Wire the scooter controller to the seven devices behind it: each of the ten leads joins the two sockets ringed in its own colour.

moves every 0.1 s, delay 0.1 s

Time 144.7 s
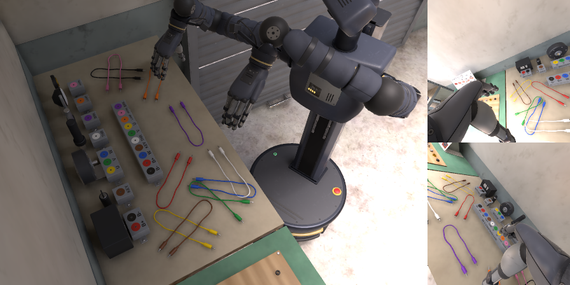C556 R461745500500600500439500421096t515488623i521606624m504606625r487607622l472604602e498750573 L516700414500600500561500579096t515512623i521394624m504394625r487393622l472396602e603677404

hold
R500497500 L500497500
R500491500e500492500 L500491500e500492500
R500484500e501484500 L501484500e500483499
R501478500e500478500 L501478500e500478500
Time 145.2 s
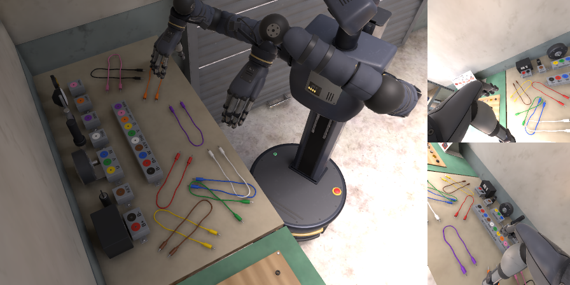C556 R461742500500600500439500421096t515488623i521606624m504606625r487607622l472604602e498748573 L516697414500600500561500579096t515512623i521394624m504394625r487393622l472396602e603675404

R501473500e498476499 L501474500e500477502
R501474500e498476499 L500475500e500478502
R500480500e500479500 L500479500e500480500
R500482500e501481500 L500481500e500481499
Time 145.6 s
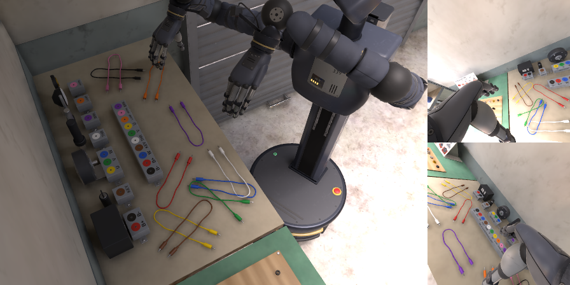C556 R461731500500600500439500421096t515488623i521606624m504606625r487607622l472604602e497738573 L516686414500600500561500579096t515512623i521394624m504394625r487393622l472396602e603665405

R500481500e500480500 L500480500e500480500
R501479500e500480500 L501480500e500480500
R501482500e501482500 L501483500e501481499
R500490500e503487501 L500489500e501485497
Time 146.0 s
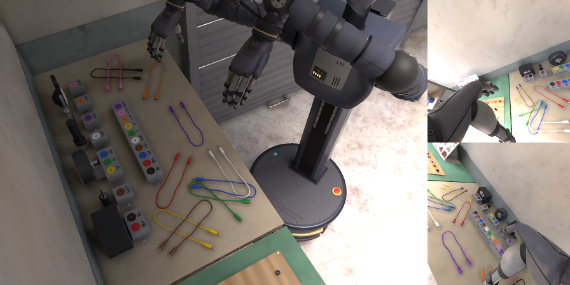C556 R461722500500600500439500421096t515488623i521606624m504606625r487607622l472604602e498727573 L516676414500600500561500579096t515512623i521394624m504394625r487393622l472396602e603654405

hold
hold
L500501499
hold
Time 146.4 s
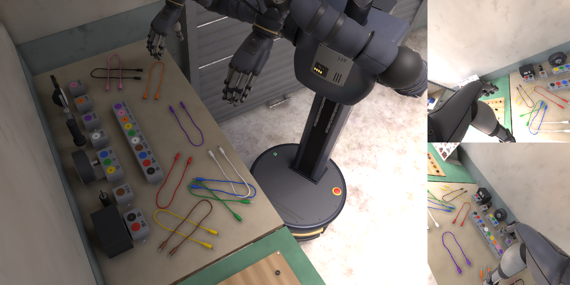C556 R461721500500600500439500421096t515488623i521606624m504606625r487607622l472604602e498726573 L516676414500600500561500579096t515512623i521394624m504394625r487393622l472396602e603652404

L501499500
hold
Li498500500m500512501r500507501l500501501
Li496500500m500543488r500533498l502518507
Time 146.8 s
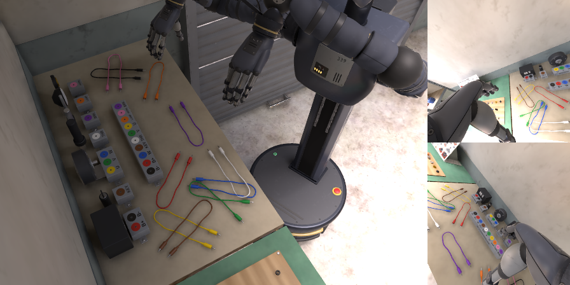C556 R461721500500600500439500421096t515488623i521606624m504606625r487607622l472604602e498726573 L516676414500600500561500579096t515512623i521394624m504397626r488395622l472396602e603652404

Li495500500m501558464r502561474l505549500
Lm502543455r502554453l507562474
R501499500 Li498500500m502519466r504529453l505542454
Lm501504486l503515462
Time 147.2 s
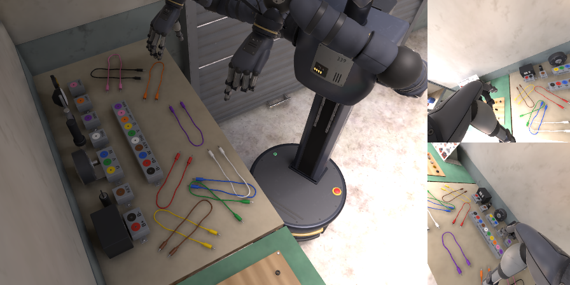C556 R461721500500600500439500421096t515488623i521606624m504606625r487607622l472604602e498726573 L516676414500600500561500579072t515512623i516396624m505454586r490458586l477457590e603652404

Lm500502493l500499482
Lm500500496r500500495l501499493
Rm500499500 Lm500500497r500499496
Ri498500500m500488501r500494501l500499500
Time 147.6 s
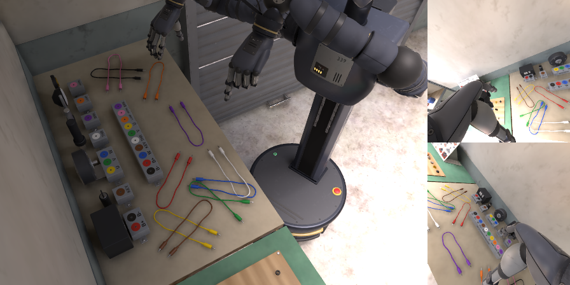C556 R461721500500600500439500421096t515488623i521606624m504606625r487607622l472604602e498726573 L516676414500600500561500579072t515512623i515394624m506457575r490460568l479461561e603652404

Ri496500500m500457488r500467498l502482507
Ri495500500m502442464r502439474l505451500
Rm502458455r502446453l507438474
Ri498500500m502482466r504471452l505458454
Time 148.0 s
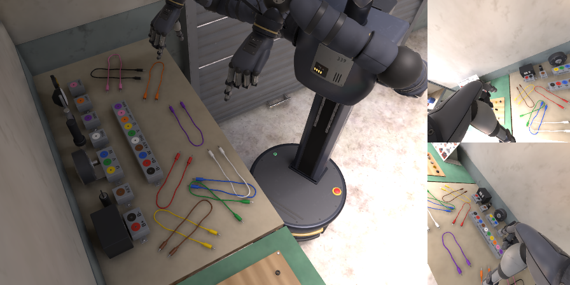C556 R461721500500600500439500421076t515488623i517605624m505552601r487554607l474567608e498726573 L516676414500600500561500579072t515512623i515394624m506456575r490460567l479461560e603652404

Rr502493474l503487462
Rm500498493r500499492l501500483
Rr500500495l501500494
Rm500500497r500501496l500500496
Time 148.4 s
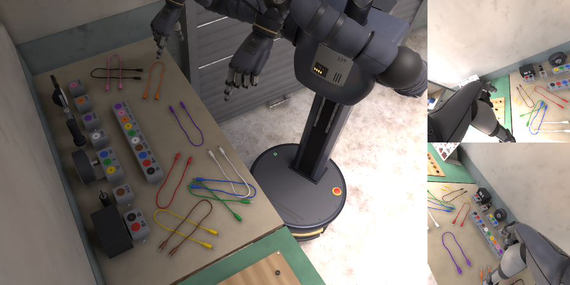C556 R461721500500600500439500421072t515488623i515605624m506544575r490540569l479539562e498726573 L516676414500600500561500579072t515512623i515394624m506456575r490460567l479461560e603652404

Rl500500498e497505495
Rl500500499e495510491
Re495510490
Re495509490
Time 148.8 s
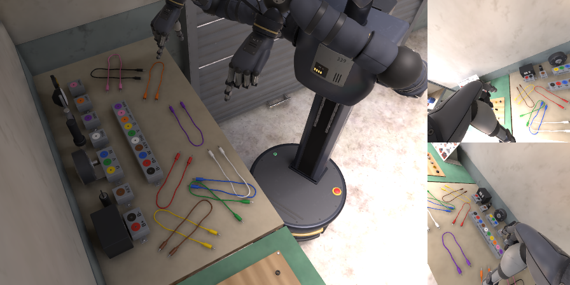C556 R461721500500600500439500421072t515488623i515606624m506544574r490540567l479539560e497729570 L516675414500600500561500579072t515512623i515394624m506456575r490460567l479461560e603653404

Re495510489
Re496509490
hold
hold
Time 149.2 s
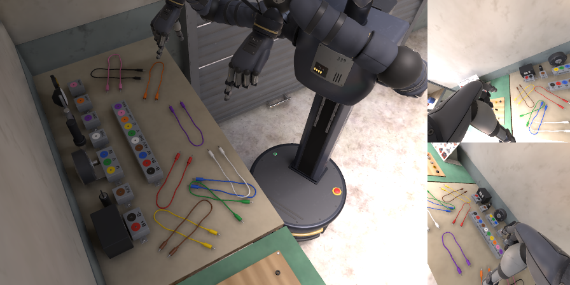C556 R461721500500600500439500421072t515488623i515606624m506544574r490540567l479539560e495733566 L516675414500600500561500579072t515512623i515394624m506456575r490460567l479461560e603652404

hold
hold
R503502494498498502500t500507502i500493502
R505506487495496505500t500512501i500489501
R508510479490493508500t500511501i500488501
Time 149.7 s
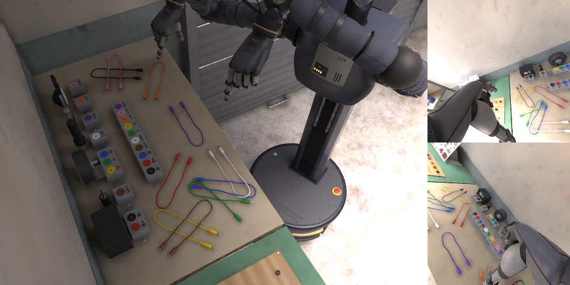C556 R462721499499600499440498420070t515489623i515604624m506544574r490540567l479539560e495734566 L516676414500600500561500579072t515512623i515394624m506456575r490460567l479461560e603652404

R512513472487490510500t500510499i500488495
R514516467484487512500t500509494i500488487
R515518463483484512500t500511487i501488483
R516520459484481510500t501511484i501490488
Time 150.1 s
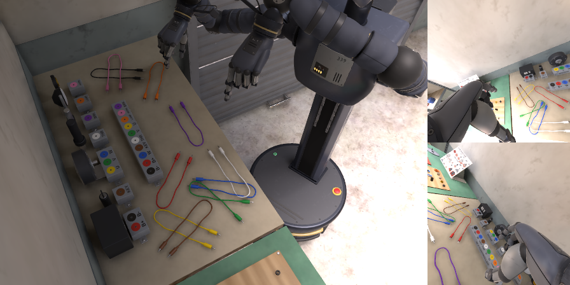C556 R467728484484596475458471414041t515507621i516582616m506544574r490540567l479539560e504753562 L516675414500600500561500579072t515512623i515394624m506456575r490460567l479461560e603652404

R517521456486478508500t501510488i501490495
R518523452491477506500t501512494i501490499
R519524448498476504500t501510498i501494500e491505481
R519525446507476504500t501509499i501495500e473489478
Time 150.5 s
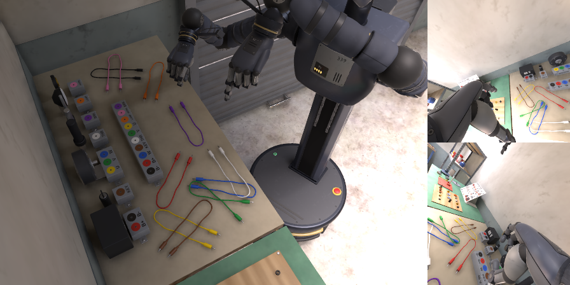C556 R475737463486588455491454412021t517521607i517570608m506544574r490540567l479539560e506761554 L516675414500600500561500579072t515512623i515394624m506456575r490460567l479461560e603652404

R519525448512478504500t500504498i501493497m500500499r500500498l500500499e463478474
R516522455513484504500t499496500i500498500m501500500r500500499l501500500e467480470
R513517464511490504500t500499500l501500500
R510512475506495502500t500502500m500500501r500500501
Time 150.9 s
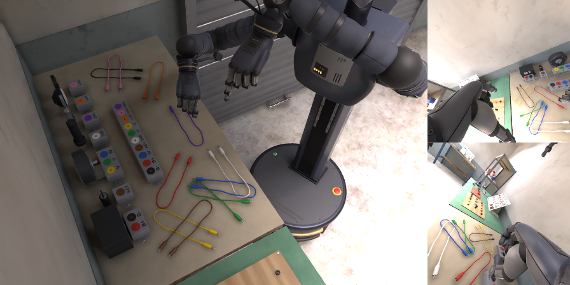C556 R483748441492594467521469407015t517524606i518565607m506544574r490540565l479539559e493753541 L516676414500600500561500579072t515512623i515394624m506456575r490460567l479461560e603652404

R506508485t501504500
R502504494t501509497i502491496m500500499r500500499l500500499
R500501499t500501500i500499500m499500500r499500500l499500500
Ri499502501m499500500
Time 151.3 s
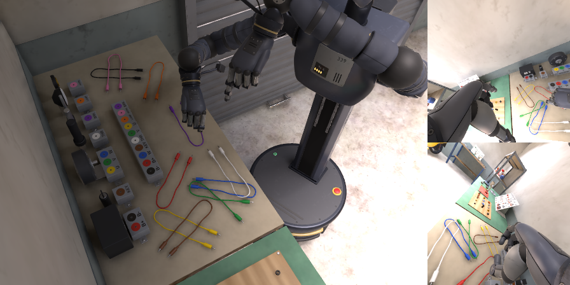C556 R485751436492595470523472407007t518531605i519561606m506544574r490540566l479539559e492754537 L516675414500600500561500579072t515512623i515394624m506456575r490460567l479461560e603652404

Rm500500501r500500501
B499500500
Rl501500500 B491500503
B477500508
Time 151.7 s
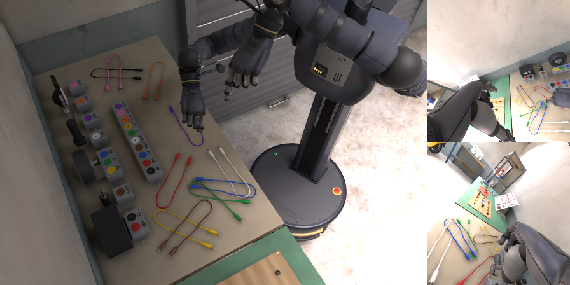C556 R485751436492595470523472407011t517528606i517566608m506544575r490540566l478539560e493754538 L516676414500600500561500579072t515512623i515394624m506456575r490460567l479461560e604652405

B462500513
B452499516
B447499518
B448499516
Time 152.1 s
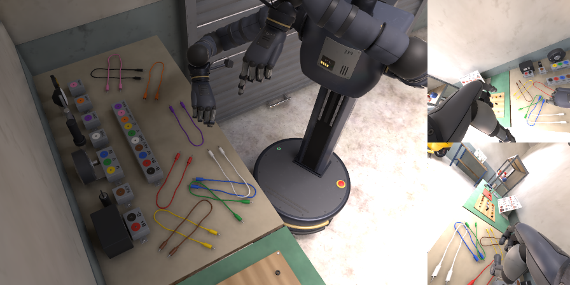C556 R499751445494595470527472408012t517528606i517566608m506544575r490540566l479539560e503754548 L531676424500600500558500582072t515512623i515394624m506456575r490460567l479461560e620652421

B455499513
B467500510
B482500505
B495500500
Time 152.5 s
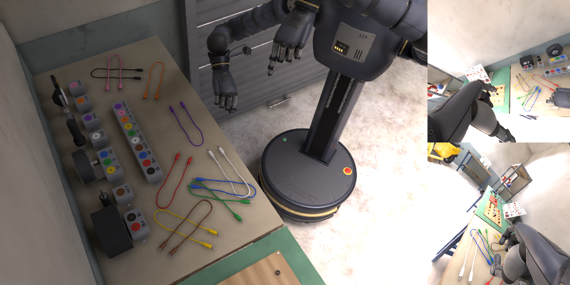C556 R512750456494595469531472409012t517528606i517566608m506544575r490540566l479539560e511754557 L545675437500600500555500584072t515512623i515394624m506456575r490460567l479461560e632652433

B500500492
B501500482
B501500471
B500500462
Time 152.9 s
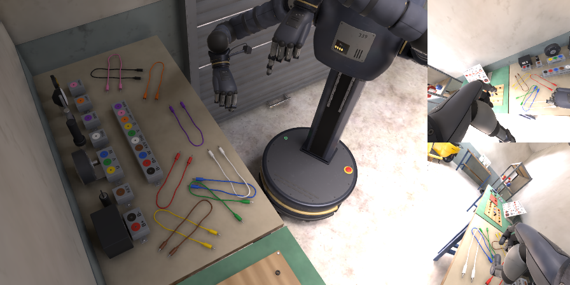C556 R509751459494595470527473408012t517528606i517566608m506544575r490540566l479539560e512754563 L541676438500600500557500582072t515512623i515394624m506456575r490460567l479461560e627652433

R500499503 L500499504 B499500455
B500500448
R500500500 L499500500 B500500441
B500500435
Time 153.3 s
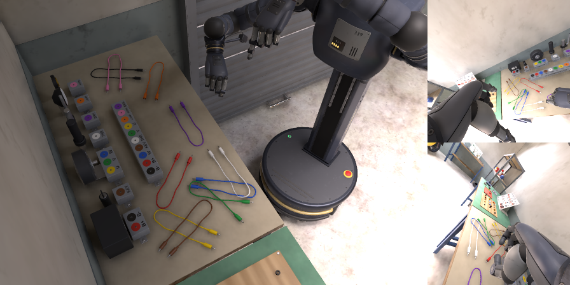C556 R500751479489595471513472405012t517528606i517566608m506544575r490540566l479539560e519754582 L529675454500600500569500573072t515512623i515394624m506456575r490460567l479461560e612652436

R500500501 B500500430
B500500426
B500500423
B500500422
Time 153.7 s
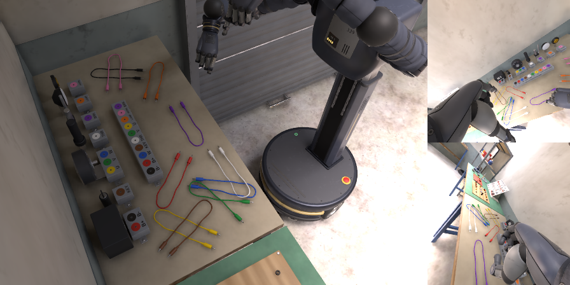C556 R493751510483595474492472404012t517528606i517566608m506544575r490540566l479539560e535754607 L515676479500600500583500556072t515512623i515394624m506456575r490460567l479461560e591652443

R500500500 B500500421
B500500421
B500500423
R501499500 B500500426
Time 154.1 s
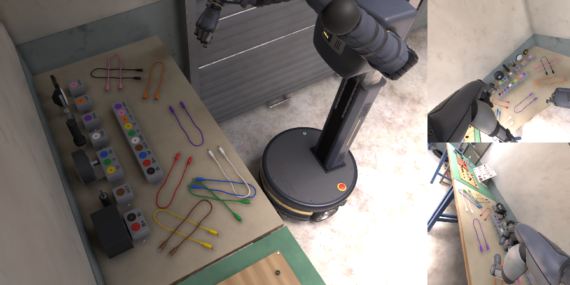C556 R493751544477595479469472409012t517528606i517566608m506544575r490540566l479539560e557754628 L507676509500600500594500534072t515512623i515394624m506456575r490460567l479461560e572652456

B500500429
B500500434
B500500441
B500500448
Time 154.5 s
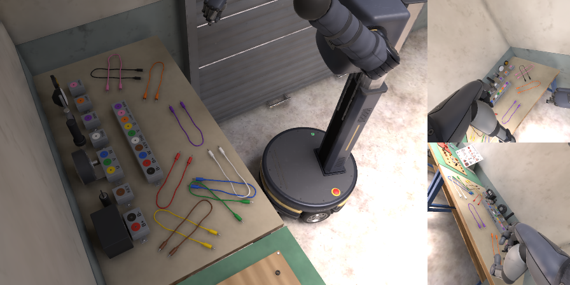C556 R500751574473595484450472418012t517528606i517566608m506544575r490540566l479539560e579754641 L506676536500600500599500513072t515512623i515394624m506456575r490460567l479461560e559652470

B500500455
B500500462
R500500498 L500500498 B500500471
B500500481
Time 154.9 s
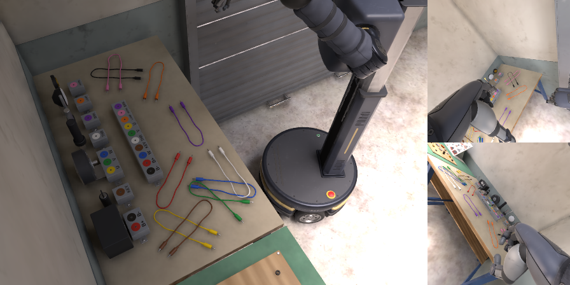C556 R507751591471595488440472425012t517528606i517566608m506544575r490540566l479539560e593754647 L508676553500600500600500500072t515512623i515394624m506456575r490460567l479461560e552652479

B500500490
R499500498 L499500497 B503500501
B512500514
L498500499 B525501529
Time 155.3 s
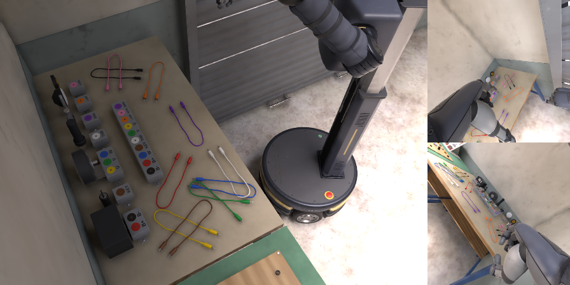C556 R508750593471595488439472426012t517528606i517566608m506544575r490540566l479539560e591754647 L509675555500600500600500498072t515512623i515394624m506456575r490460567l479461560e550652479

L494502498 B537501543
R493503497 B547502553
B555503562
L498500497 B560504568
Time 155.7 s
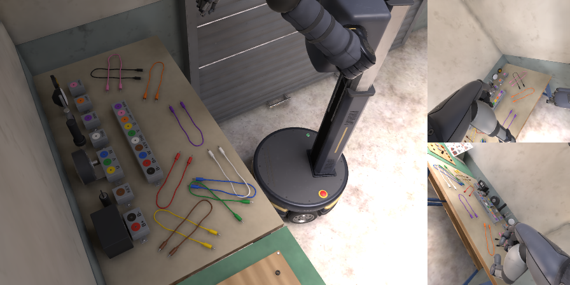C556 R481751574473595484450472418012t517528606i517566608m506544575r490540566l479539560e552754638 L487676537500600500599500512072t515512623i515394624m506456575r490460567l479461560e539653465

B561504569
R501499498 B560504567
B556504563
B549503555
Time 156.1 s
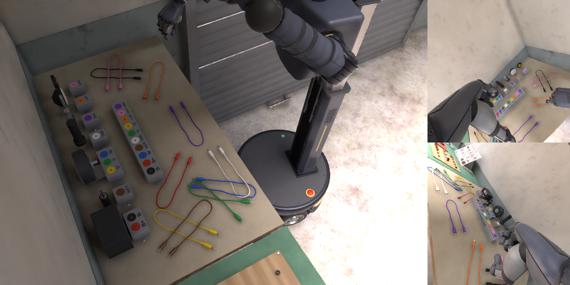C556 R451751543476595480466472410012t517528606i517566608m506544575r490540566l479539560e515754622 L464676507500600500595500530072t515512623i515394624m506456575r490460567l479461560e530652450

B540502544
R504498502 B530501532
B517501519
R503498504
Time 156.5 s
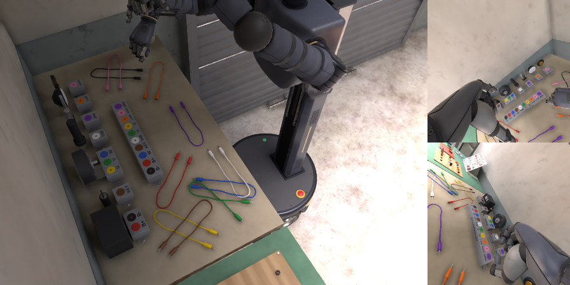C556 R431751513480595477480473406012t517528606i517566608m506544575r490540566l479539560e482754602 L449676480501600501590499544072t515512623i515394624m506456575r490460567l479461560e523653433

L504498505
L504498505
hold
hold
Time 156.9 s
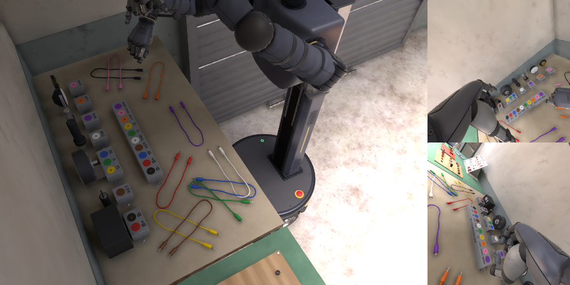C556 R432750514480595476480472406012t517528606i517566608m506544575r490540566l479539560e482754602 L451675482500600500590500545072t515512623i515394624m506456575r490460567l479461560e523652434

hold
hold
hold
hold
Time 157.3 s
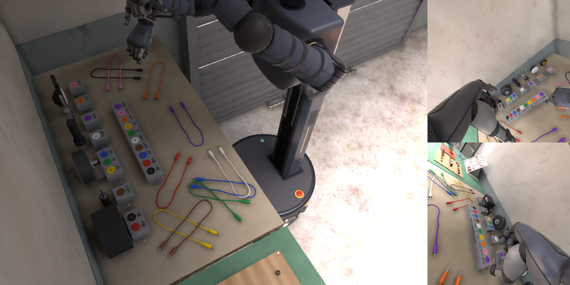C556 R431751513480595476480472406012t517528606i517566608m506544575r490540566l479539560e482754602 L450676480500600500589500545072t515512623i515394624m506456575r490460567l479461560e523652434

hold
L500507500501504500500t500494502i500506502 B500500500
L502515501501509500500t500488502i500511502
L504524503502516501500t500489501i500512501
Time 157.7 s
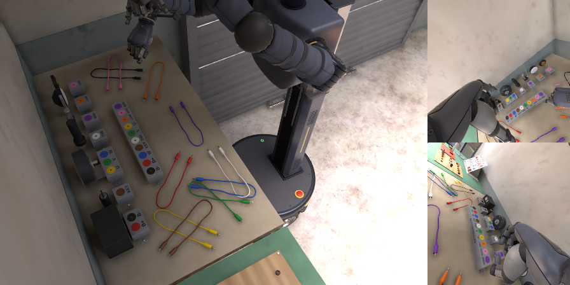C556 R431751514480595476480472406012t517528606i517566608m506544575r490540566l479539560e482754602 L450677481500600501591500543070t515511623i515396624m506456575r490460567l479461560e523653433

L505532505503522501500t500490499i500511497
L506537505503526500500t500492495i500510491
L506538505504527500500t500490489i501513482e498530468
L505540506505527500500t501488483i501511485e498533470
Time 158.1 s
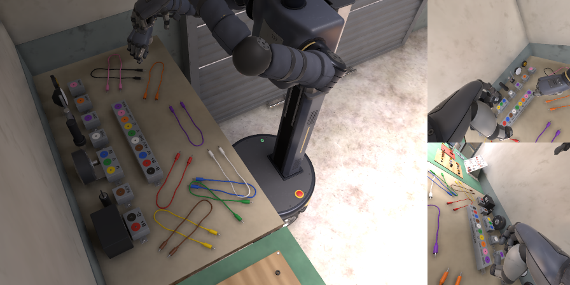C556 R431751514480595476480472406012t517528606i517566608m506544575r490540566l479539560e482754602 L452692483500600504600500507043t515494622i516416620m506456575r490460567l479461560e522666416

L506541507505526500500t501490487i501510492
L507546507506526499500t501488492i501510498
L508551508507525498500t500490498i500505500
L508555508507520497500t501490499i501505500
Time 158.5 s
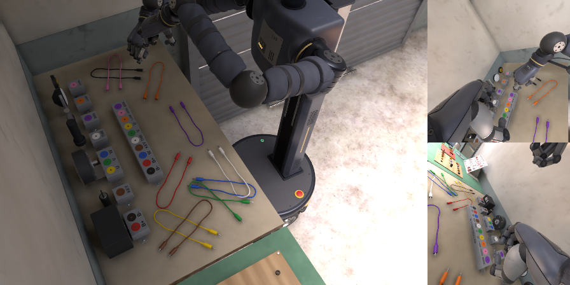C556 R431751514480595476480472406012t517528606i517566608m506544575r490540566l479539560e482754602 L455709486503599511596500471024t517482607i517428608m506456575r490460567l479461560e520679408

L508558508507514496500t499499499i500503499m500500499r500500499e498544489
L509559509508504496500t500492497i502513495m500500497r500500497l500500498e501538491
L510559509508495496500t500501500i500502500m501500500r500500499l500500499e503536492
Re500500500 L511558508507486497500t501499501m500500501r500500501l500500501e504532493
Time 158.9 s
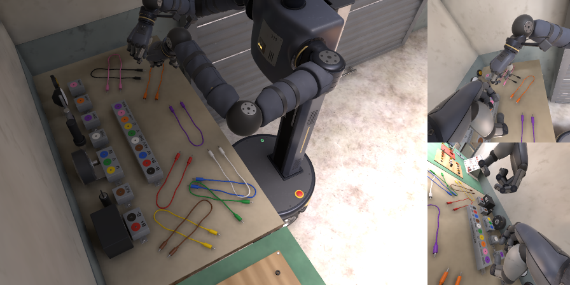C556 R431751514480595476480472406012t517528606i517566608m506544575r490540566l479539560e482754602 L459735491511597521588500452012t516473606i518436606m506457573r490460565l479461559e519699403

L511555508507479498500t501496499i500503500m500500501r500500501l500500501
L510550507506475498500t502485494i503514493m500500497r500500497l500500498
L509545506505473499500t500501500i500498501m500500501r500499500l501500500
L508541506505473500500r500500501l500500501
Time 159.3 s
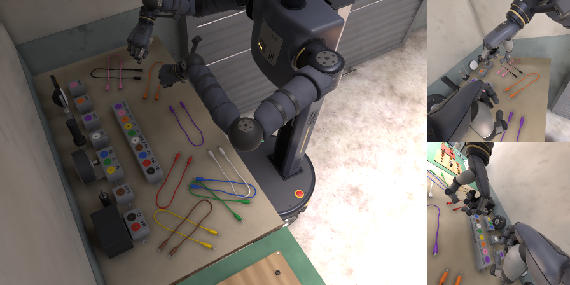C556 R431751514480595476480472406012t517528606i517566608m506544575r490540566l479539560e482754602 L464762495506594535599500484000t518464603i520445603m507457572r490460564l479461558e521718402

L507538506504473500500m500500502
L507537506504473501500t500503501
L507536506503473501500e500540521
L507535505503476501500e501535523
